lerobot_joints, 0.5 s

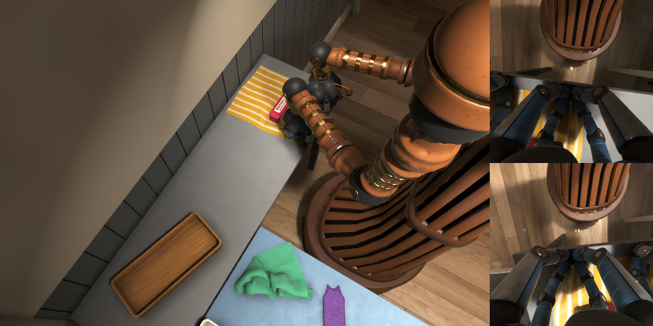R joints 7 -11 -13 93 0 -94 -31, 382 -173 20, -20 3 -98, 78 61 -14, 20, tips 0 -19 179, 17 0 180, 3 20 178, -17 -1 179. L joints -87 0 53 82 8 -91 -4, 391 -21 20, -20 -2 -98, -77 62 14, 15, tips 0 15 179, 17 0 179, 2 -20 178, -15 1 178. Torso joints 641. Base. Camera 164 658 1347, 26 -32 -91, -86 -50 -6
{"right_j1.pos": 7.2, "right_j2.pos": -11.1, "right_j3.pos": -13.1, "right_j4.pos": 93.4, "right_j5.pos": 0.3, "right_j6.pos": -93.7, "right_j7.pos": -31.3, "right_grip.pos": 10, "right_thumb_x.pos": 0.0, "right_thumb_y.pos": -19.2, "right_thumb_z.pos": 179.0, "right_index_x.pos": 17.2, "right_index_y.pos": 0.0, "right_index_z.pos": 179.5, "right_middle_x.pos": 2.7, "right_middle_y.pos": 20.4, "right_middle_z.pos": 178.3, "right_ring_x.pos": -16.6, "right_ring_y.pos": -1.3, "right_ring_z.pos": 178.6, "left_j1.pos": -87.2, "left_j2.pos": 0.2, "left_j3.pos": 52.5, "left_j4.pos": 82.5, "left_j5.pos": 7.6, "left_j6.pos": -91.3, "left_j7.pos": -4.2, "left_grip.pos": 7, "left_thumb_x.pos": 0.0, "left_thumb_y.pos": 14.5, "left_thumb_z.pos": 178.8, "left_index_x.pos": 16.6, "left_index_y.pos": 0.2, "left_index_z.pos": 179.1, "left_middle_x.pos": 1.9, "left_middle_y.pos": -19.7, "left_middle_z.pos": 178.0, "left_ring_x.pos": -14.6, "left_ring_y.pos": 1.1, "left_ring_z.pos": 178.4, "t1.pos": 641.0, "forward.pos": 0.0, "left.pos": 0.0, "turn_left.pos": 0.0}

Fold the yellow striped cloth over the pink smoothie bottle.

{"right_j1.pos": 7.0, "right_j2.pos": -10.1, "right_j3.pos": -13.6, "right_j4.pos": 92.0, "right_j5.pos": 0.6, "right_j6.pos": -93.6, "right_j7.pos": -30.6, "right_grip.pos": 0, "right_thumb_x.pos": 0.0, "right_thumb_y.pos": -11.2, "right_thumb_z.pos": 178.5, "right_index_x.pos": 5.2, "right_index_y.pos": 0.0, "right_index_z.pos": 179.5, "right_middle_x.pos": -0.5, "right_middle_y.pos": 13.2, "right_middle_z.pos": 178.8, "right_ring_x.pos": -7.9, "right_ring_y.pos": 0.0, "right_ring_z.pos": 178.8, "left_j1.pos": -86.2, "left_j2.pos": 1.9, "left_j3.pos": 53.1, "left_j4.pos": 80.8, "left_j5.pos": 5.9, "left_j6.pos": -91.2, "left_j7.pos": -5.6, "left_grip.pos": 0, "left_thumb_x.pos": 0.0, "left_thumb_y.pos": 5.4, "left_thumb_z.pos": 178.9, "left_index_x.pos": 6.1, "left_index_y.pos": 0.1, "left_index_z.pos": 178.7, "left_middle_x.pos": -0.1, "left_middle_y.pos": -11.9, "left_middle_z.pos": 179.2, "left_ring_x.pos": -7.4, "left_ring_y.pos": -0.2, "left_ring_z.pos": 179.0, "t1.pos": 640.4, "forward.pos": 0.1, "left.pos": 0.0, "turn_left.pos": 0.0}
